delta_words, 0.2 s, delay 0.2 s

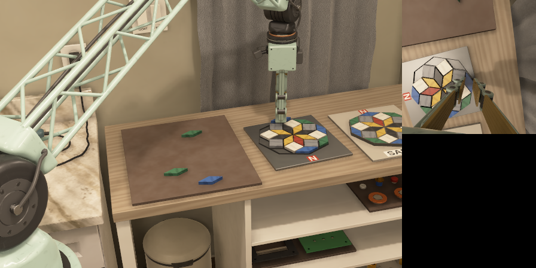R 208 745 1486, 0 100 0, 12 0 99, 25. Camera 792, -3 48 88, 100 6 0

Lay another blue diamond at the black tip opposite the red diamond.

R down 5 tipaway 0 close 5
